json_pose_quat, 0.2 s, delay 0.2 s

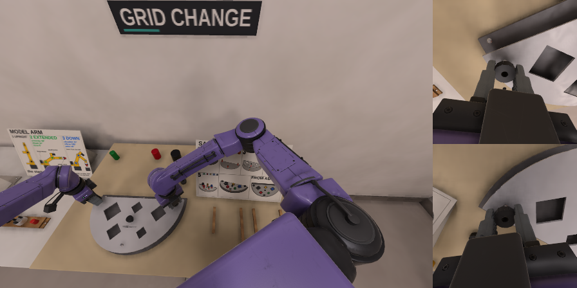R 411 16 76, 0 0 -100, -25 97 0, 31. L 591 325 78, 0 0 -100, -89 -45 0, 31. Base. Camera 119 -37 736, 58 -31 -75, -47 -88 0
{"right": {"position": [0.411, 0.016, 0.076], "rotation": [0.001, -0.125, 0.992, 0.000], "gripper": 0.031}, "left": {"position": [0.591, 0.325, 0.078], "rotation": [0.001, -0.851, 0.525, 0.000], "gripper": 0.031}, "base": [0.000, 0.000, 0.000]}

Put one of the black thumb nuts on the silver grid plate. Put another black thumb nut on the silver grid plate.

{"right": {"position": [0.412, 0.016, 0.063], "rotation": [0.000, -0.118, 0.993, 0.000], "gripper": 0.021}, "left": {"position": [0.591, 0.325, 0.065], "rotation": [0.001, -0.846, 0.532, -0.001], "gripper": 0.001}}
